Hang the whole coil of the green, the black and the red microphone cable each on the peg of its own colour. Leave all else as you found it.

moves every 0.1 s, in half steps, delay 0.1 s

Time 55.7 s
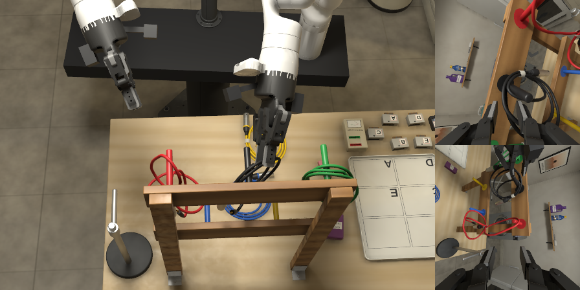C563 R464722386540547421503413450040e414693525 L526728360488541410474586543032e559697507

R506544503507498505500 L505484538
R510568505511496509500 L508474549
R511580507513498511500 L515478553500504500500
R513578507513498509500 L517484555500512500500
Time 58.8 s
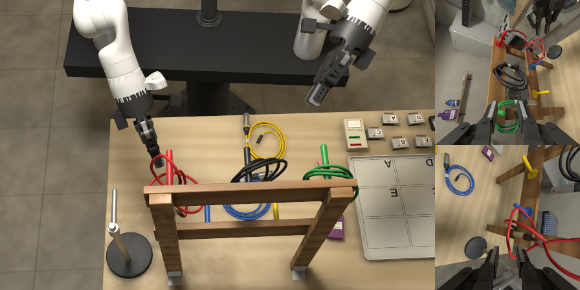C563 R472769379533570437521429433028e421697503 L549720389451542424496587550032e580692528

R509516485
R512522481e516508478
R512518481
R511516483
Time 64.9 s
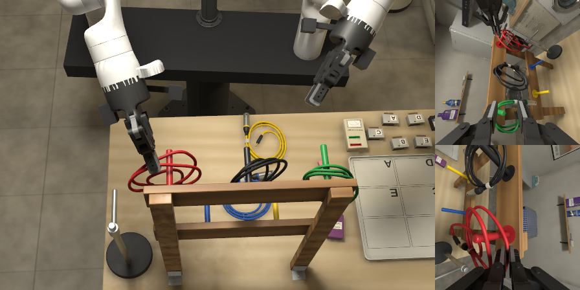C563 R475725354534559427504422438005e428705484 L549720389451542424496587550032e580692529

R500502500
R500504502
R500510500
R502508500
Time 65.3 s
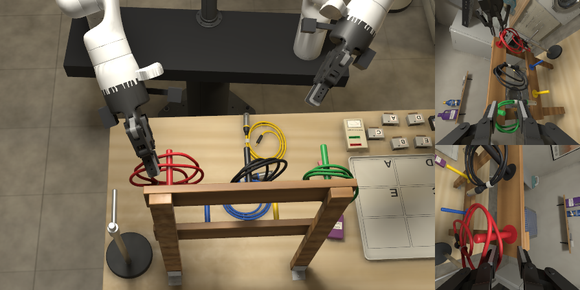C563 R475726354535559427504421438032e428705484 L549720389451542424496587550032e580692528

R500504500
hold
hold
hold
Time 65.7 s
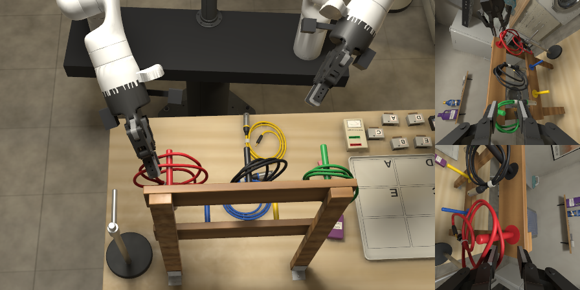C563 R475726354535559427504421439032e428705485 L549720389451542424496587550032e580692528

hold
hold
hold
R500502498
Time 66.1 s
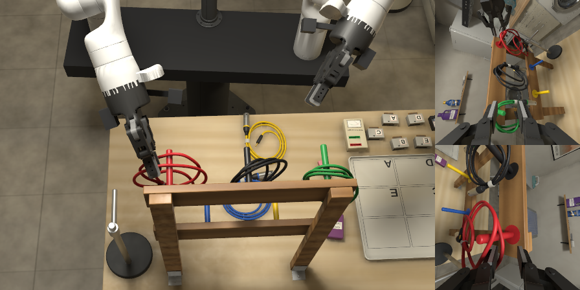C563 R475727354535559427504421438032e428705485 L549720389451542424496587550032e580692528

hold
hold
hold
hold
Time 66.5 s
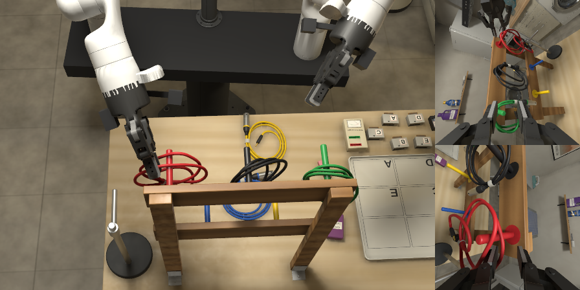C563 R475727354535559427504421438032e428705484 L549720389451542424496587550032e580692528

hold
hold
hold
hold
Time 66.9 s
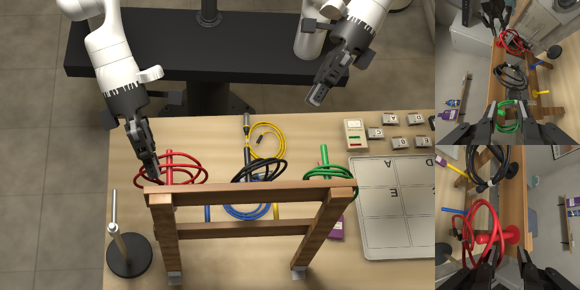C563 R475727354535559427504421438032e428705484 L549720389451542424496587550032e580692528

hold
hold
hold
hold
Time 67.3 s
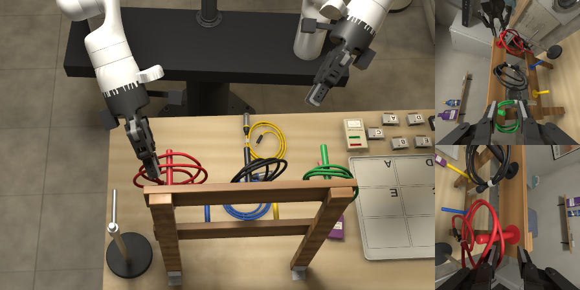C563 R475727354535559427504421438032e428705484 L549720389451542424496587550032e580692528

hold
hold
hold
hold
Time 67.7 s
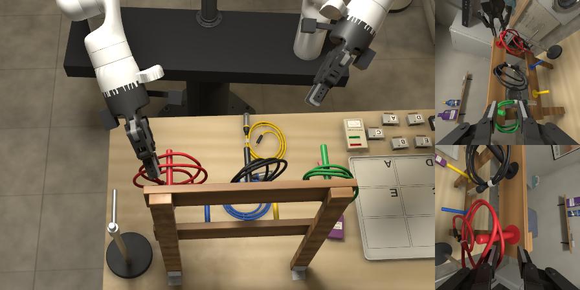C563 R475727354535559427504421438032e428705484 L549720389451542424496587550032e580692528

R497490506 L488506499505496506494
R491478513 L476512500507490511500
R486464521 L462520501510486517500
R482460526 L460520502512482519500
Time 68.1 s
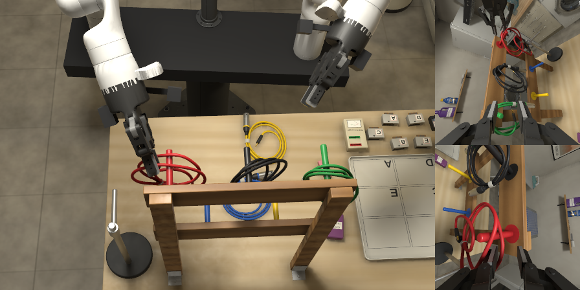C563 R473724356535559427504421438032e427704486 L545722389452542423489584553032e581692530

R477466534500496498500 L458522502514482519500
R468480541498492496500 L460520502512484519500
R462488546495490494500 L464520499510484519500
R462494550497488492500 L466520501510486517500
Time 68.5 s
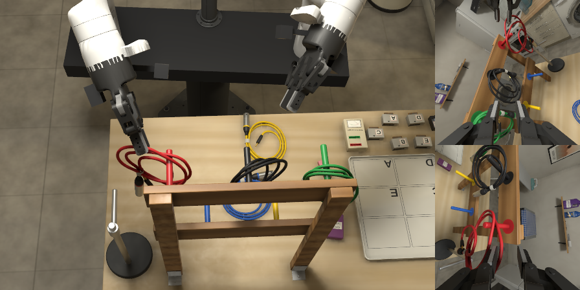C563 R468718362537558427504421439032e423701492 L537727389455542421471577558026e582692531

R454496550497488490500 L466518501509488515500
R448500547497488490500 L470518499509486515500
R447506539497488492500 L468518501509488515500
R446510527497490492500 L470516501509488513500
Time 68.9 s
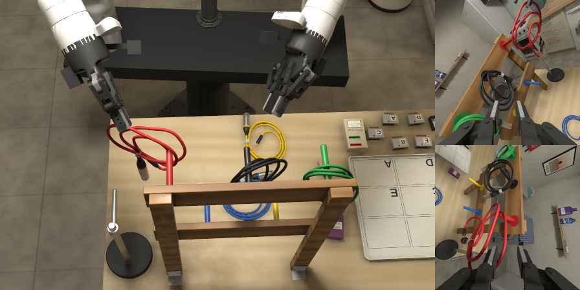C563 R459717373547553429504419442032e414696505 L530731389458543420456567559026e581692530

R446512523497490492500 L474514500509488513500
R444512521497490494500 L472516501509488513500
R447510519497492494500 L474516498507488513500
R449514515497492494500 L474516496507490513500
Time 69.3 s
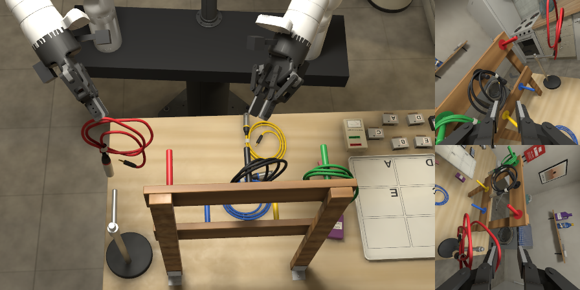C563 R447720379555548432504417445032e409695511 L524734389461544419443558559026e580692528

R449514515497492494500 L474516496507490513500
R453514512500492496500 L473516494509488513500
R463510509500494496500 L469520493509488513500
R469510509500496496500 L469522489509488513500
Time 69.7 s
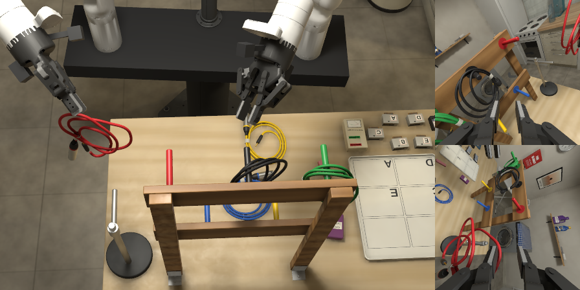C563 R435723383561544434504415447032e405695511 L517738388463546419432546557026e576693524

R475508508500496498500 L467522487510486517500e466502483
R484504503 L460528479512482521500e448504479
L452538474514480523500
L449540468514480523500
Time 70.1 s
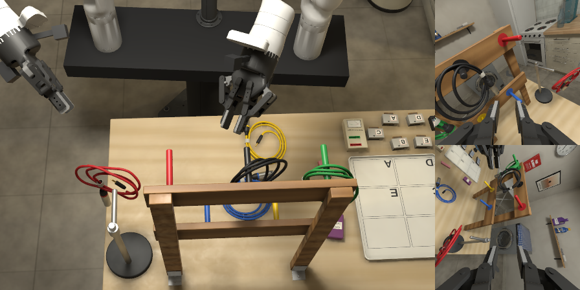C563 R431724384563543435504415447032e404695511 L510743385466547419421533552026e569693521

L451538464514480525500
L452542458516480525500
L460542453514480523500
L472536454510484517500
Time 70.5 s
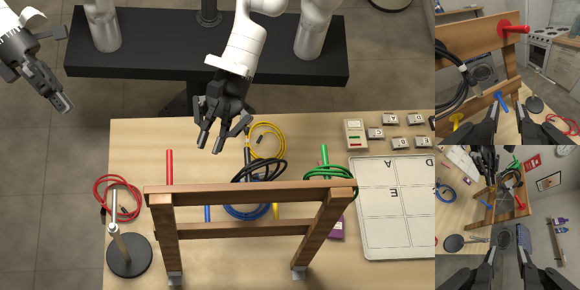C563 R431724384563544435504415447032e404695511 L497753376470552420409509540026e550698510

L483526463505490512500
L494510482503496506500
L500502496
hold
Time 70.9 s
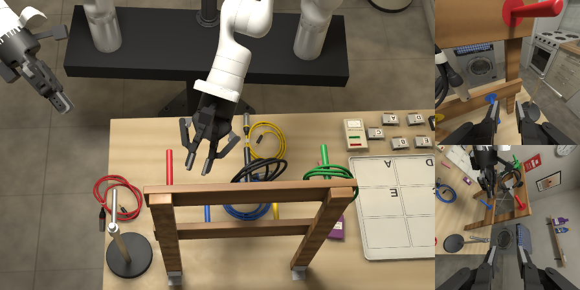C563 R431724384563544435504415447032e404695511 L494758370471553420406500534026e545701505

hold
hold
hold
R500504500500500498510 L502498504
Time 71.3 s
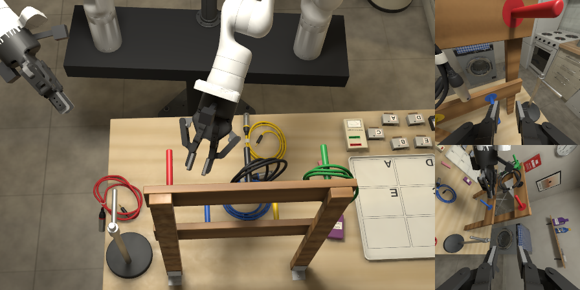C563 R431724384563544435504415447032e403695511 L494758370471553420406500534026e546701505

R502522504506506499500 L514488519
R505544506512512501500 L529476536
R513566509518516500500 L551466552
R511586509524522500500 L569470558
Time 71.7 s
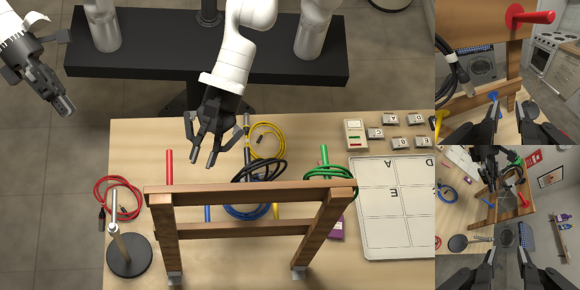C563 R431729385560546435502418443035e405695512 L497755374471552420406500534026e550698510

R513594513526524500500 L585476553
R513590513526524500500 L594486542
R513592513528524501500 L599494533
R511594513528526501500 L603498529
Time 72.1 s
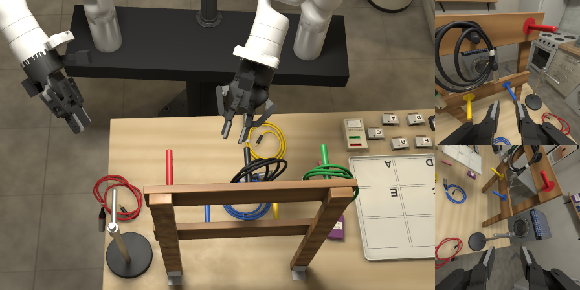C563 R434749387550558436490430429042e408694515 L515750385471552420406500534026e567693521

R513592513526524502500 L603498529
R511592513526524502500 L597498527
R511590511526524500500 L578500521
R513590513524524500500 L556500515
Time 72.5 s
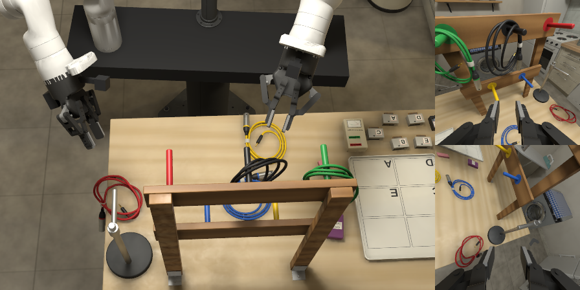C563 R437769390538572441476446419042e410694513 L537749392471552420406500534026e583693530

R513592513526524502500 L529500507
R513592513526524502500e526510457 L510500503
R511592513526524502500e530512453
R513594513526522500500e529516447 L500500498
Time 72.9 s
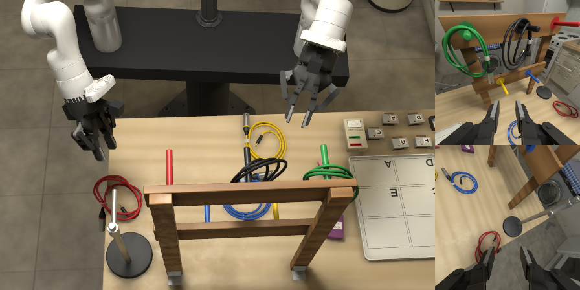C563 R440790392528582450461463416042e414696505 L545749394471553420406500534026e588693533

R515592513526524500500
R513592513526524502500
R515592511526522502500
R515596507526524500500 L500500500
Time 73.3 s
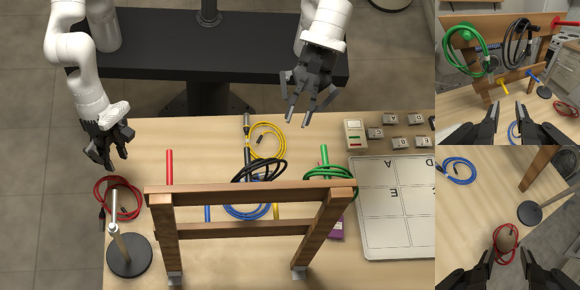C563 R443810395520591464445480419042e421700493 L545749394471553420406500534026e587693533

R516600501526524500500
R518596494524520500500
R513578493518516500500
R513556493512510501500
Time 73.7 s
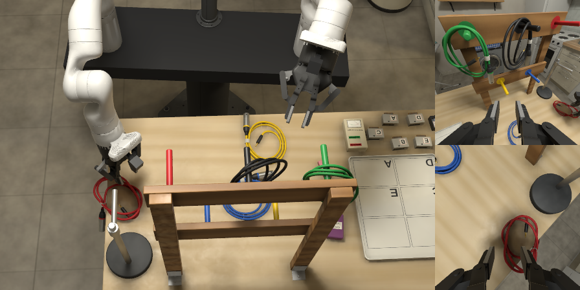C563 R446832395515597480432496427042e429710476 L545749394471553420406500534026e587693533

R507528493506506499500
R500510498
R498500498498500500500
hold
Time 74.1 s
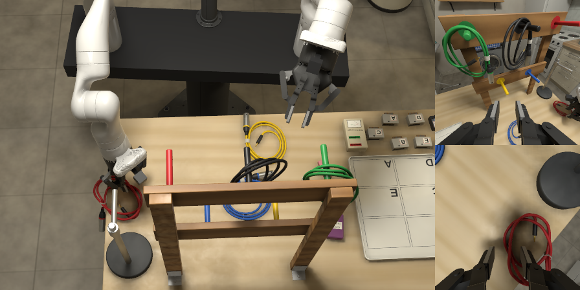C563 R448840394514598485428500431042e431715469 L545749394471553420406500534026e587693533

hold
R500498500
hold
R500498500
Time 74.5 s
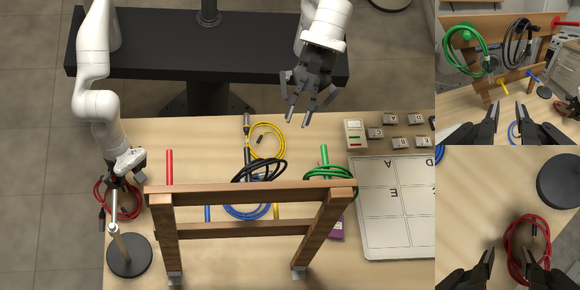C563 R448840394514598484428499431042e431715470 L545749394471553420406500534026e587693533

R500496500
hold
hold
hold
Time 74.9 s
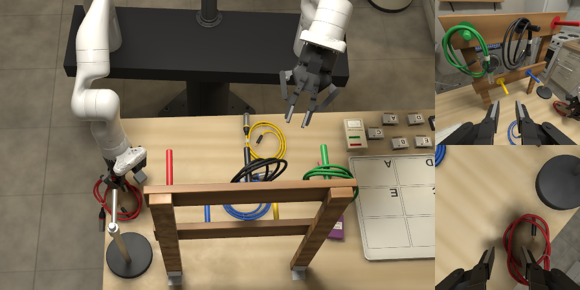C563 R448839394514598484428499431042e431714470 L545749394471553420406500534026e587693533

R496516502502496500500
R494532503502494500500
R494542503
R500536502500496500500
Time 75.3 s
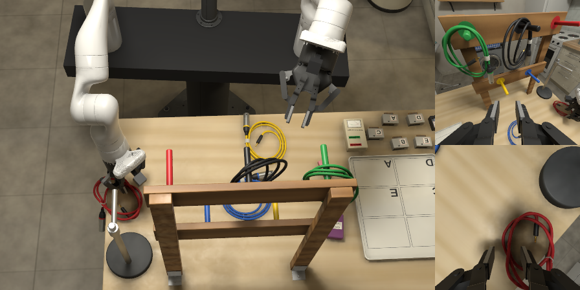C563 R447845395515598485430500429042e431717467 L545749394471553420406500534026e587693533

R498532502
R496526500
R500514502e505506493
R502504500e506502499
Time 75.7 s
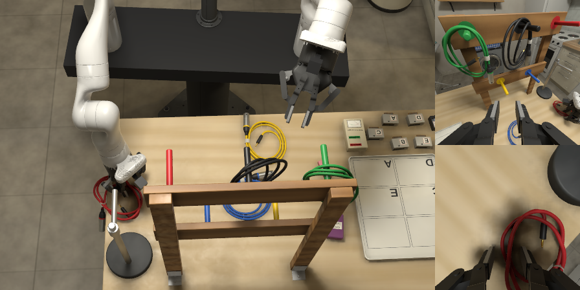C563 R447850395515598486431500428042e431719464 L545749394471553420406500534026e587693533

Re502500500
R498500500500500500460
R498500500500500500460
R500500500500502500460
hold
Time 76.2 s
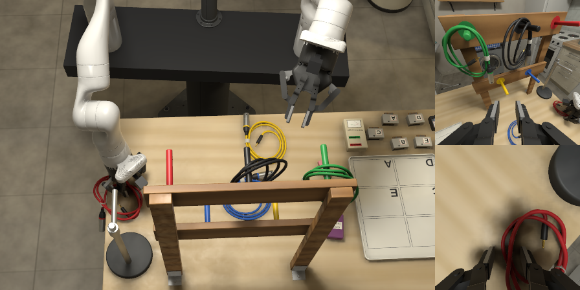C563 R447850395515598486431500428041e431719464 L545749394471553420406500534026e587693533

R500500500500500500464
R498502498
hold
hold
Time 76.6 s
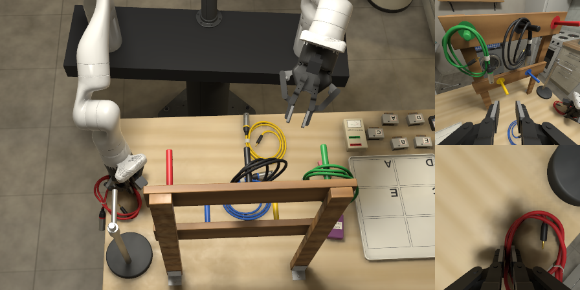C563 R447850395515598486430500428009e431719465 L545749394471553420406500534026e587693533

hold
hold
hold
hold
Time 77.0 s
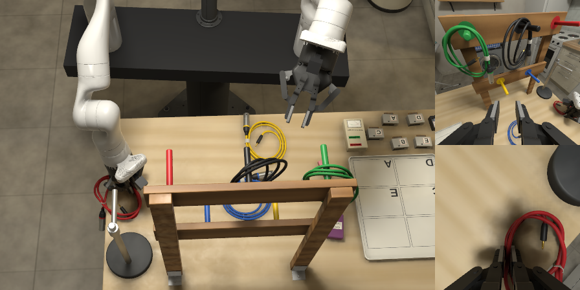C563 R447850395515598486430500428009e431719465 L545749394471553420406500534026e587693533

R500482500500500498500
R500458500
R502438500500504498500
R500434504504508496500
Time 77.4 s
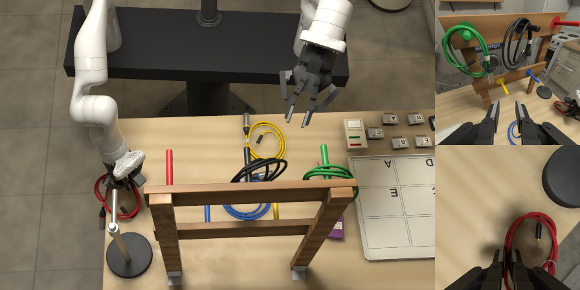C563 R447844395515598485430500428009e430717467 L545749394471553420406500534026e587693533

R501426510507518491500
R501420512509528489500
R503422514509532487500
R501424514509532485500
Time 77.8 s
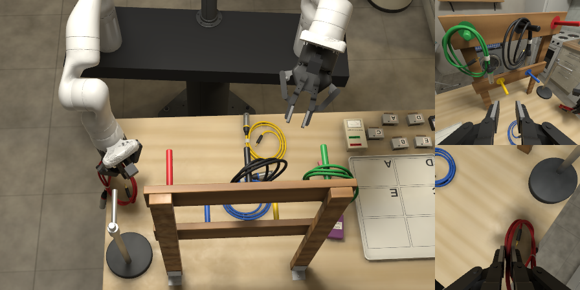C563 R447828397519597487420508441009e428711475 L545749394471553420406500534026e587693533

R501422512507532485500
R503428512507532485500e495480535
R509432511507532485500
R513434509507532483500
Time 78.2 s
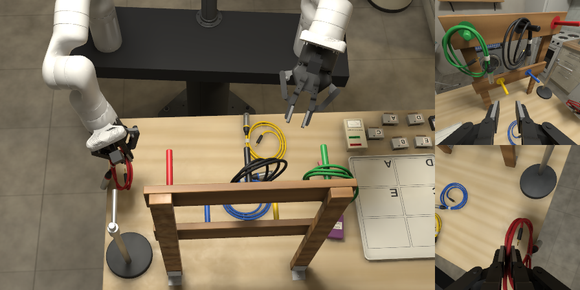C563 R448809400528595485408522467009e426704485 L545749394471553420406500534026e587693533

R515436507505532484500
R515440507502532482500
R519442506500532482500
R518446504498532482500
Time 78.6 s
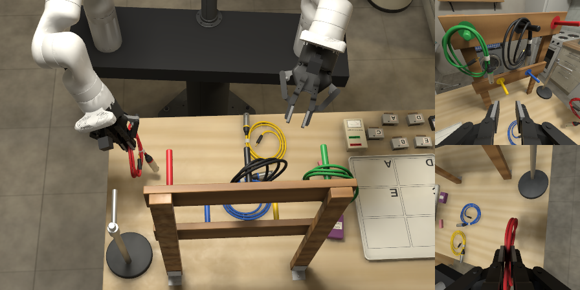C563 R451795402536591479407535491009e424700494 L545749394471553420406500534026e587693533

R520448504498530482500
R520446504498530482500
R522446504498532482500
R522446504498532482500
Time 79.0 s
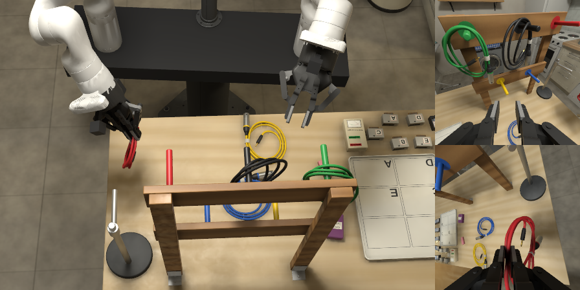C563 R456785402541586470411545510009e422697501 L545749394471553420406500534026e587693533

R520446502498532482500
R520444498496532482500
R520444496495532484500
R522446494493530485500
